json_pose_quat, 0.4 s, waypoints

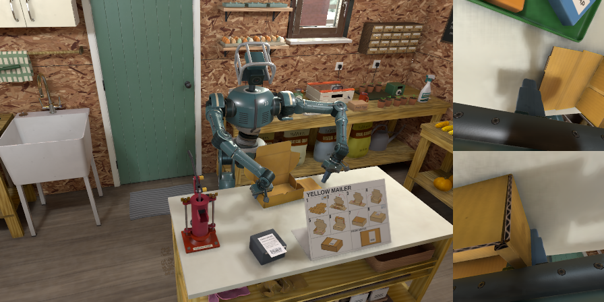R 442 -39 19, -46 -6 -89, 20 -98 -4, 9. L 374 378 36, 8 -36 -93, 20 -91 37, 0. Base. Camera 1770 -471 1090, -85 16 -50, 17 98 3
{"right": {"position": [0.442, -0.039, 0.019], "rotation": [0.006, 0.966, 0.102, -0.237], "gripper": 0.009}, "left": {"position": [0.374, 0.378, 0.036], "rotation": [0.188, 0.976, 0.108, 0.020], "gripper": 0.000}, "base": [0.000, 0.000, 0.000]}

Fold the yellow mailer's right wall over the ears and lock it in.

{"right": {"position": [0.440, -0.042, 0.014], "rotation": [-0.042, 0.958, 0.119, -0.259], "gripper": 0.000}, "left": {"position": [0.382, 0.362, 0.028], "rotation": [0.215, 0.971, 0.101, 0.020]}}
